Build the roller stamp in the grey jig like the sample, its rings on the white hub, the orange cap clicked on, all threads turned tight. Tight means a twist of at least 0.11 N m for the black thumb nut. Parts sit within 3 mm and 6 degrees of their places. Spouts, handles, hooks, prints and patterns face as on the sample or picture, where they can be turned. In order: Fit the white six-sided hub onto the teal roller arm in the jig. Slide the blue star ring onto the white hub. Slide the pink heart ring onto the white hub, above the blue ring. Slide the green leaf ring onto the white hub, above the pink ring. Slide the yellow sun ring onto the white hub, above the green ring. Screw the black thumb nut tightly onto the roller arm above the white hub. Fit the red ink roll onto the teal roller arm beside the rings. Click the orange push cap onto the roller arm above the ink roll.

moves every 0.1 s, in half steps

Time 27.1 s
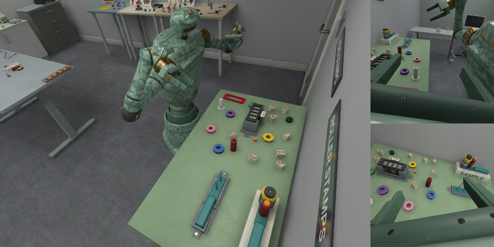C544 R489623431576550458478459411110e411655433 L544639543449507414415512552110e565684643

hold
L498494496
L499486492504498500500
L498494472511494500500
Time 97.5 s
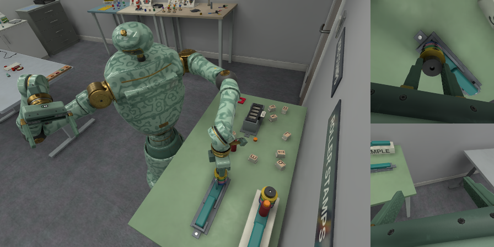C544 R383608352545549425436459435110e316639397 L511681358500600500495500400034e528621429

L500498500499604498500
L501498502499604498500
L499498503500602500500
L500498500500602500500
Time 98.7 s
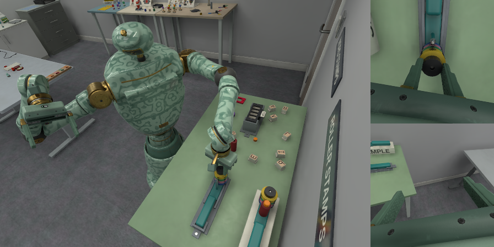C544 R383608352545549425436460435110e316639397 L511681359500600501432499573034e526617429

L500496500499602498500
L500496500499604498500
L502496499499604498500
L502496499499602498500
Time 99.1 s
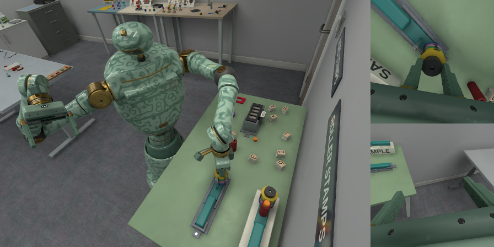C544 R383608352545549425436459435110e316639397 L511681359500600501504499600034e526616429

L500498500499602498500
L500498500497602499500
L500498500499604498500
L500496500499604498500
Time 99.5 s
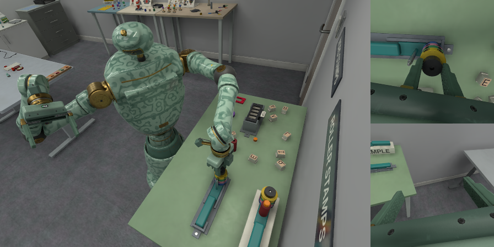C544 R383608352545549425436459435110e316639397 L511681358501600500573500569034e526615429

L500496500500580500507
L501498502500538500500
hold
hold
hold
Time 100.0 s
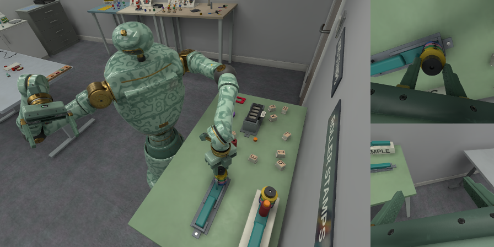C544 R383608352545549425436459435110e316639397 L511681358500600500588500547041e526614429

hold
L500498500500484500500
L500498500500464500500
L498500501500434500500
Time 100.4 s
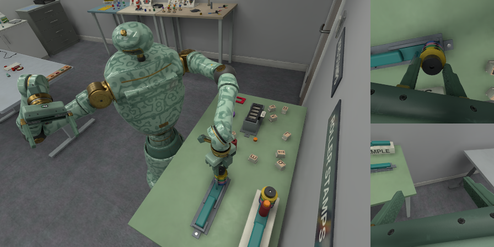C544 R383608352545549425436460435110e316639397 L511681358501600500578500563041e526614429

L498500501500410500500
L498498501499398503500
L501498502499396503500
L501500502500396500500
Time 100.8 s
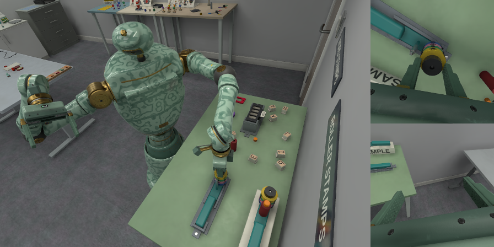C544 R383608353545549425436459435110e316639397 L511681358500600500512500599041e526615429

L501500502500396500500
L498498501498398501500
L500498500498398501500e503508503
L501498502499396503500
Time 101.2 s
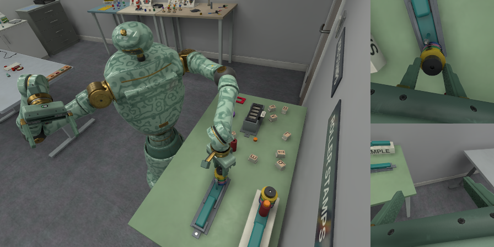C544 R383608353545549425436459435110e316639397 L511680358500600500439500579041e526616429

L501500502501396502500
L499500503500396500500
L498498501500396500500
L500498500498396501500
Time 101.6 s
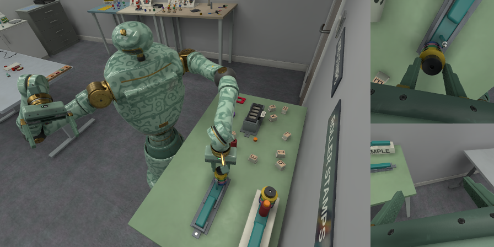C544 R383608352545549425436460435110e316639397 L511680358500600501401500512041e526617429

L500500500498396501500
L501500502501396502500
L501500502501396502500
L498498501500396500500e503512501
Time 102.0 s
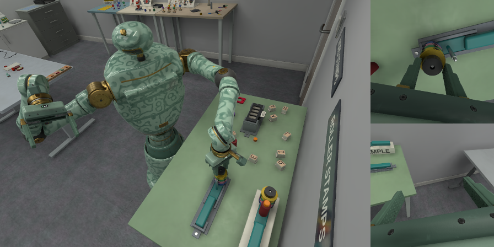C544 R383608352545549425436459435110e316639397 L511681358499600501422500438041e527618429

L498498501500396500500
L501500502498396501500
L501500502498396501500
L499498503501396502500
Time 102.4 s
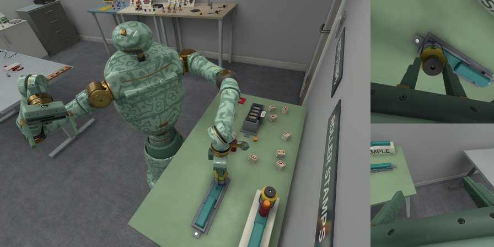C544 R383608353545549425436459435110e316639397 L511680358500600500489500401041e528621429

L500498500501396502500
L500500500500396500500
L498500501500396500500
L499498503501398502500
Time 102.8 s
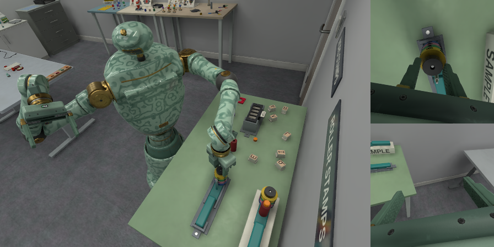C544 R383608352545549425436459435110e316639397 L511680358500600500563500422041e528622429

L501498502501398502500
L500500500500396500500
L498500501500400500500
L499500503498424501500
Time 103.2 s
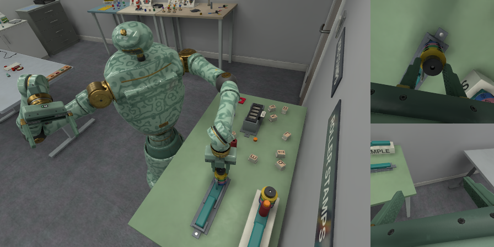C544 R383608352545549425436460435110e316639397 L511680358500600500599500486041e528624429

L501500502500452500500
L501498502500476500500
hold
hold
hold
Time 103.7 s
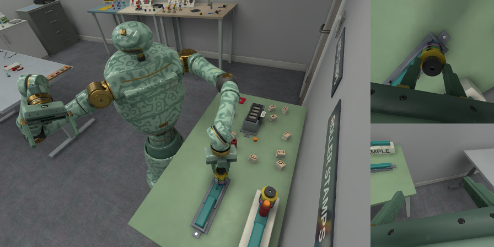C544 R383608353545549425436459435110e316639397 L511680358500600500600500501041e528625429

L500500500500502500491
hold
L500498500500500500500
L500498500500500500497
L498498501500522500500
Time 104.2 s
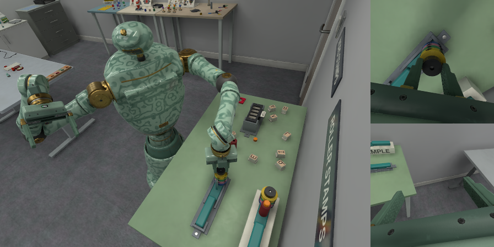C544 R383608352545549425436459435110e316639397 L511680358500600500600500501034e528625429

L498498501500564500500
L498498501500594500500
L500498500499602498500
L498498501499602498500
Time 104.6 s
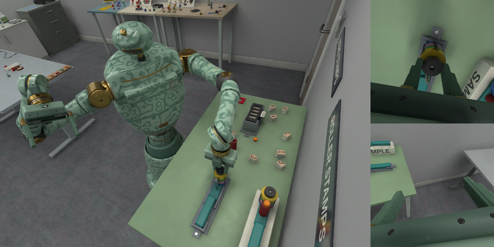C544 R384608353545549425436459435110e316639397 L511680358500600499583500444034e528623429

L498498501500602500500
L500498500500588500500
L498498501500560500500
L498498501499540498500
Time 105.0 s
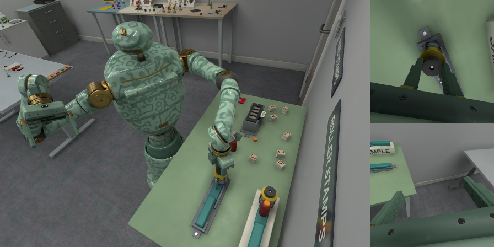C544 R383608352545549425436459435110e316639397 L511681358499600500533500406034e528621429

L498498501499534498500
L500498500500534500500
L500498500500534500500
L500498500500548500500
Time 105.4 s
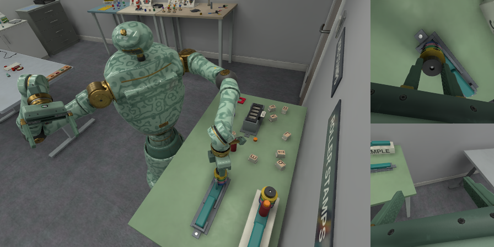C544 R383608352545549425436459435110e316639397 L511681358500600500507500400034e528621429

L498498501500576500500
L498498501500596500500
L498498501499602498500
L501498502499602498500
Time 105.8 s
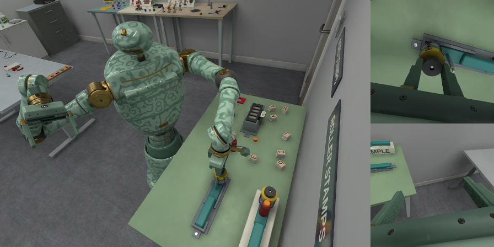C544 R383608352545549425436459435110e316639397 L511681358500600500445500417034e527619429

L501498502500604500500
L500498500500604500500
L500498500500602500500
L501498502498602501500
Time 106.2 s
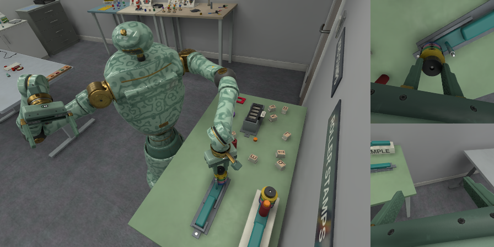C544 R383608352545549425436459435110e316639397 L511681358500600501402500480034e526618429

L501498502498604501500
L501498502499602498500
L500498500499602498500
L501498502500604500500
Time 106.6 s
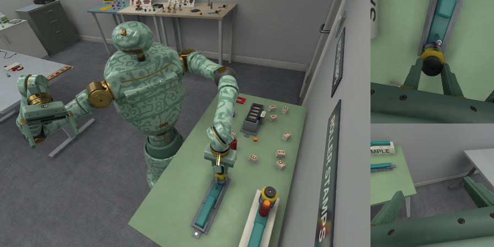C544 R383608352545549425436460435110e316639397 L510681359500600501416500554034e526616429

L503498501500604500500
L503498501499602498500
L501498502499602498500
L500498500499602498500
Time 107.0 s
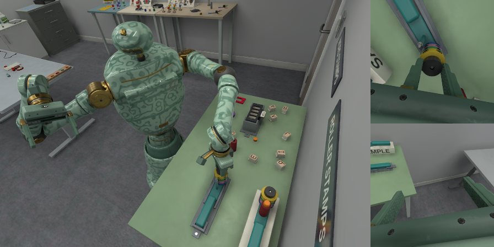C544 R383608352545549425436460435110e316639397 L511681359500600501479499598034e526615429

L500498500499602498500
L502498499499602498500
L502498499497604499500
L500498500497604499500
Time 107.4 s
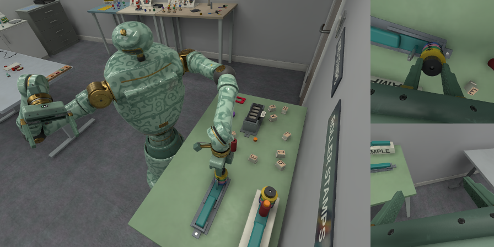C544 R383608352545549425436460435110e316639397 L511681359501600501554499584034e526615429

L500498500499602498500
L500498500500578500507
L500498500500538500500
hold
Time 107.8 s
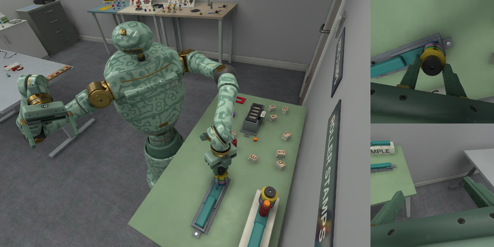C544 R383608352545549425436459435110e316639397 L511681359500600500590500544041e526614429

hold
hold
hold
L498500501500484500500
L498500501498464501500
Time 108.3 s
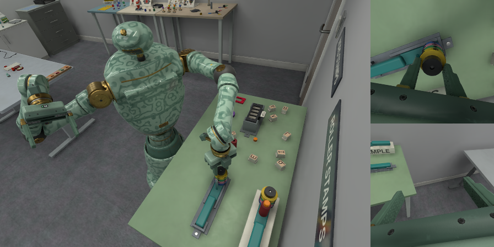C544 R383608352545549425436459435110e316639397 L511681359501600500588500548041e526614429

L501500502498436501500
L501498502501410502500
L500498500501398502500
L498498501498396501500
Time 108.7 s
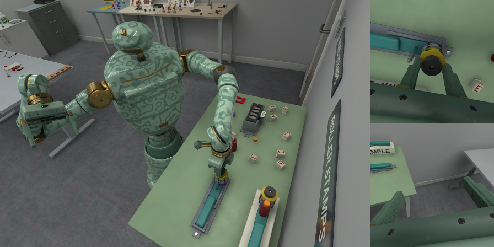C544 R383608352545549425436459435110e316639397 L511681359500600500544499590041e526615429

L498498501498396501500e505510502
L501498502499396503500
L501500502501394502500
L500500500500396500500
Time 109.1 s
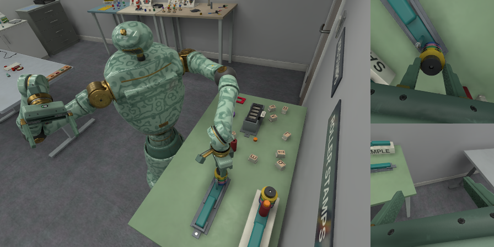C544 R384608353545549425436459435110e316639397 L511681359500600501467500594041e526616429

L500498500500396500500
L499498503498396501500
L499500503498396501500
L500500500501396502500
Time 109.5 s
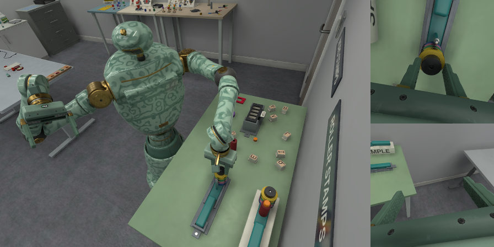C544 R383608353545549425436459435110e316639397 L511681359500600500410500543041e527617429

L500498500501396502500
L498500501500396500500
L501500502498396501500
L501498502498394501500
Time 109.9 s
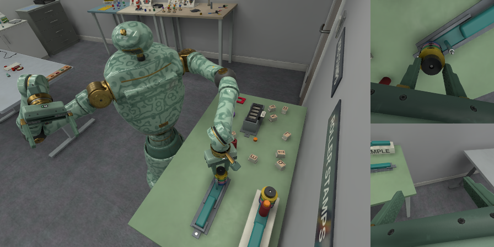C544 R383608352545549425436459435110e316639397 L511681358500600500406500466041e527618429

L500498500500394500500
L498500501501396502500
L498500501501396502500
L501498502500396500500
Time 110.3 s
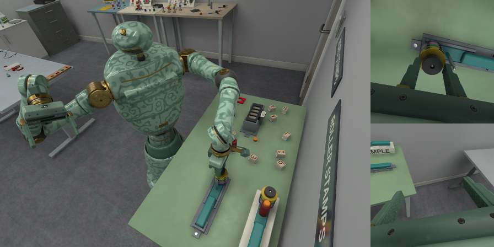C544 R383608352545549425436460435110e316639397 L511681358499600500458500409041e527620429

L498498501500396500500
L500500500498396501500
L500500500500396500500e503518501
L501498502501396502500
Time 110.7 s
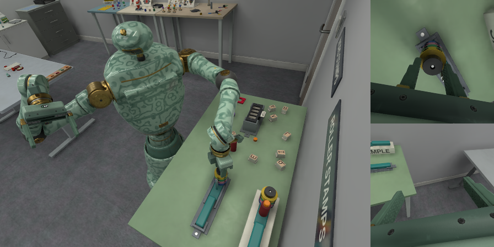C544 R383608353545549425436459435110e316639397 L511681358500600500535500406041e528622429

L499500503501396502500
L498498501500396500500
L498500501500396500500
L500500500498400501500
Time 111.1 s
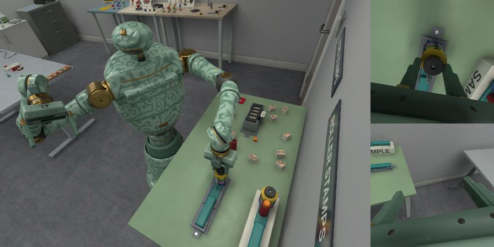C544 R383608353545549425436459435110e316639397 L510681358500600500591500459041e528624429

L501500502500424500500
L501498502500452500500
L500498500500478500500
L498500501500494500500
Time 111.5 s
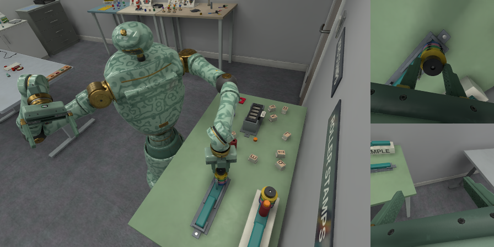C544 R383608352545549425436459435110e316639397 L511681358500600500600500499041e528625429

hold
hold
L501498502500500500491
hold
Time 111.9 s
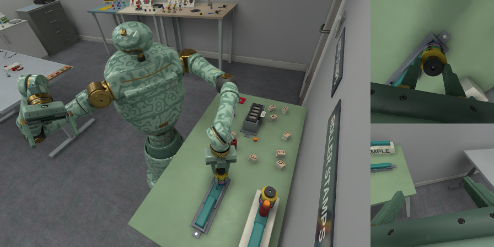C544 R383608352545549425436459435110e316639397 L511681358500600500600500499034e528625429

hold
L500498500500500500497
L500498500500508500500
L498498501500544500500
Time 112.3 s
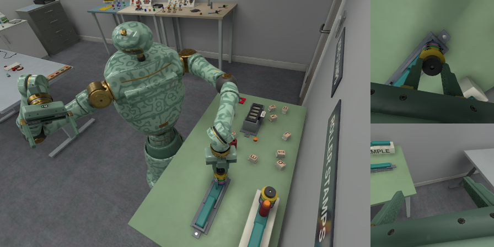C544 R383608352545549425436459435110e316639397 L511681358500600500600500497034e528625429

L498498501500582500500
L500498500500600500500
L500498500500602500500
L500498500499602498500
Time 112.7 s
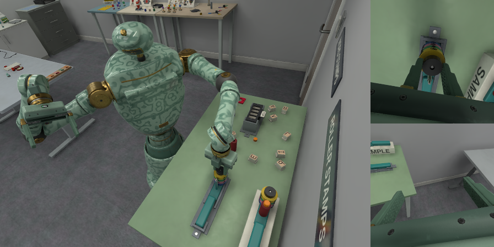C544 R383608352545549425436459435110e316639397 L511681358500600500575500434034e528623429

L498498501499602498500
L500498500500604500500
L500498500500598500500
L500498500499574498500
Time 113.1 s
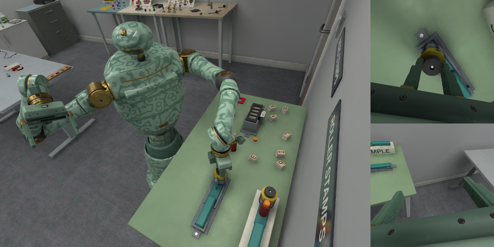C544 R384608352545549425436459435110e316639397 L511681358499600500509501400034e527621429

L498498501499548498500
L500498500498536501500
L500498500498534501500
L500498500500534500500
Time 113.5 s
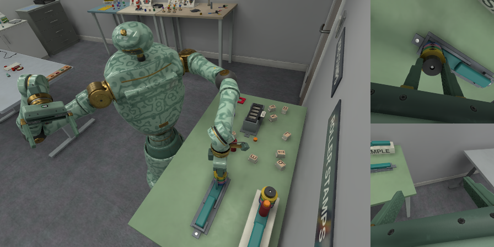C544 R383608352545549425436459435110e316639397 L511681358499600500476500403034e527620429

L500498500500538500500
L500498500500562500500
L501498502497588499500
L501498502497600499500
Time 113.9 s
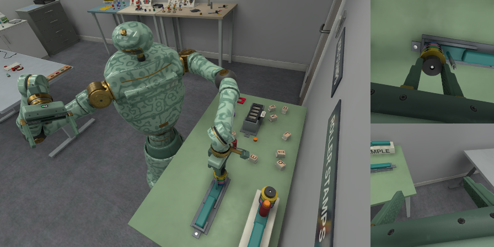C544 R383608352545549425436459435110e316639397 L511681358500600500435500424034e527619429

L500498500499602498500
L499500498500602500500
L500500500500602500500
L501498502499604498500
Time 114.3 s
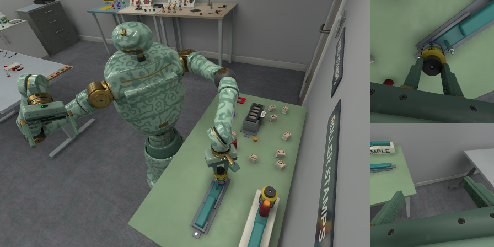C544 R383608352545549425436459435110e316639397 L511681358500600501400500490035e526618429

L500500500500500500505
hold
hold
hold
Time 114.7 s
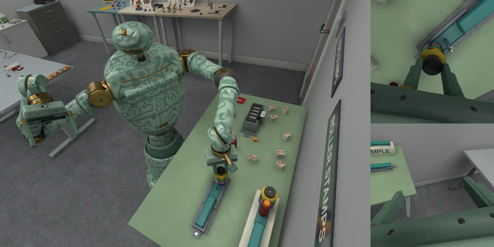C544 R383608353545549425436459435110e316639397 L511681358500600501400500491035e526618429

hold
L498500501500504500500
L498500501500528500500
L500500500500554500500
L500500500500564500500
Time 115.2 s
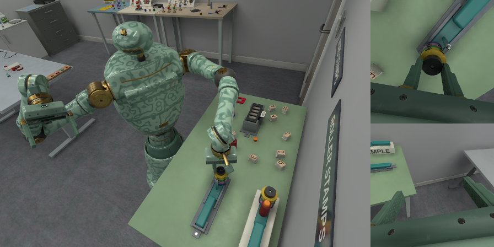C544 R383608353545549425436459435110e316639397 L511681358500600501401500511035e526618429

L498500501500560500500
L499500503502556499507
L500500500502548499506
L500500500500530500500
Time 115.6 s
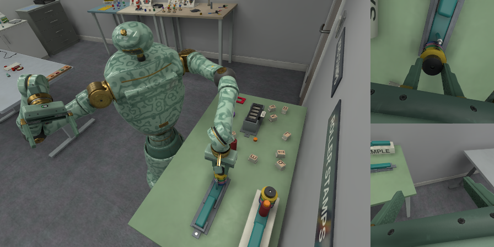C544 R383608353545549425436459435110e316639397 L511681358500600501413500549035e526617429

hold
L498498501500506500500
hold
hold
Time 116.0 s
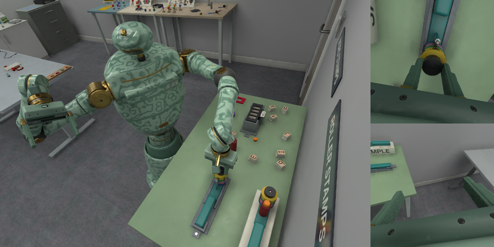C544 R383608352545549425436459435110e316639397 L511681358500600501415500553035e526617428

hold
L499498503500502500510
L499498503500502500507
hold
L500500500
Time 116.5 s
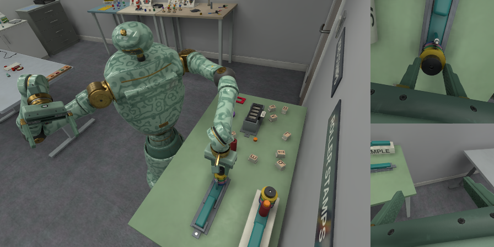C544 R383608353545549425436459435110e316639397 L511681359500600501415500553042e526617429

L500494500498494501500
L500482500498478501500
L502474505498474501500
L505474511496484502500
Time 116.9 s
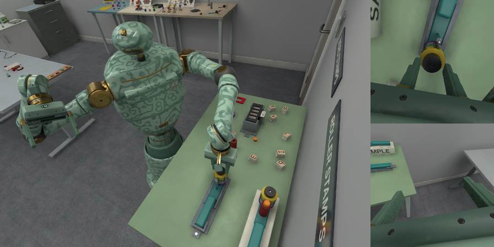C544 R383608352545549425436459435110e316639397 L511678359500600500409500542042e527615429

L514484527494492501500
L525496550488490503500
L537506571485486505500
L543512586481482506500
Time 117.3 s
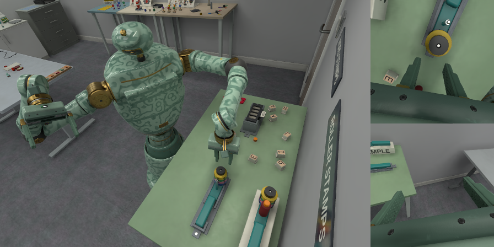C544 R383608352545549426436460435110e316639397 L516677368499600492406501535042e542613441

L544512592479480507506
L544514592479482507500
L545514589481482506500
L543512586481482506500
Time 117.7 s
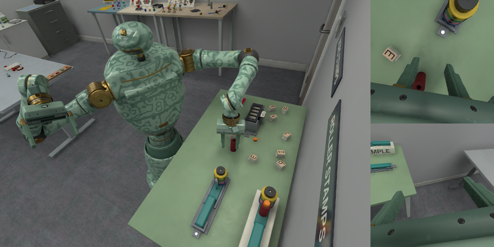C544 R383608353545549426436460435110e316639397 L526679388496597475402501520048e559618467

L536514574485486505500
L526518552490490502500
L515516528495494502500
L506510513
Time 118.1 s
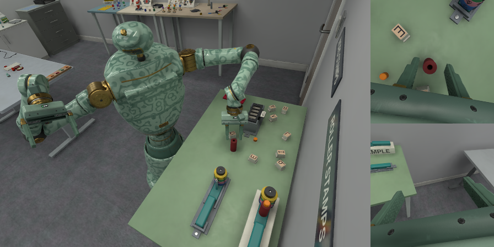C544 R383608353545549425436460435110e316639397 L531682400496594465401500512048e564622484

L502502504
hold
hold
hold
L500516500
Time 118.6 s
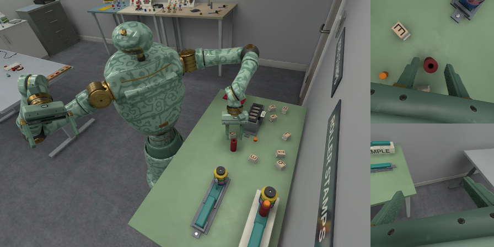C544 R383608353545549425436459435110e316639397 L532682400495594466401500512048e565622485

L500532500
L501538502
L501534502
L501520502
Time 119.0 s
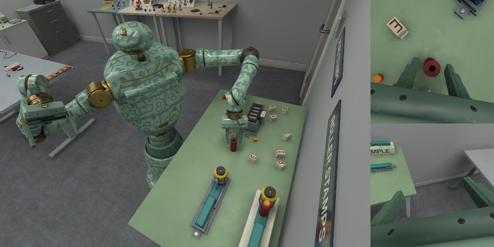C544 R383608353545549425436459435110e316639397 L532690400495594466401499512048e565626484

hold
hold
L498500501499498498479
hold
